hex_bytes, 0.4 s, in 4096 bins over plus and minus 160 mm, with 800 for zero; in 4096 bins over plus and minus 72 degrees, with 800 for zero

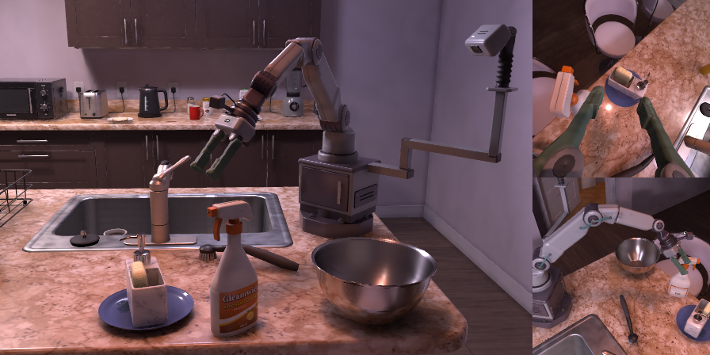R -120 260 1083, -54 76 -37, -57 0 82, 54. Camera 574, 0 25 97, 100 -1 0

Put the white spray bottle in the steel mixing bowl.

69A4256778637CC791679
